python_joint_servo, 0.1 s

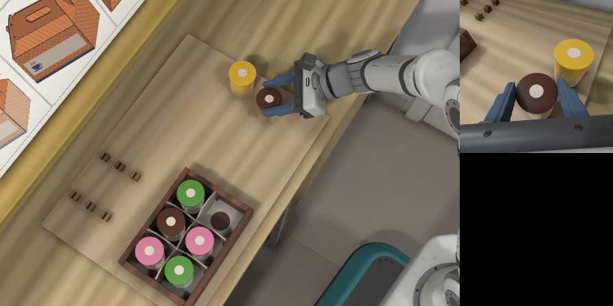R joints 28 29 121 -91 -46 -140, 598 -107 88, 64 47 -61, 59 -81 0, 53. Torso joints 422. Base. Camera 313 392 1334, 21 -27 -94, -79 -62 0
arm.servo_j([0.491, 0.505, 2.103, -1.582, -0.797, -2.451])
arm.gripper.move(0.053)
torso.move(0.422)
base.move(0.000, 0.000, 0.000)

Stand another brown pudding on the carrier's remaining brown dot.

arm.servo_j([0.492, 0.499, 2.103, -1.589, -0.798, -2.442])
arm.gripper.move(0.046)
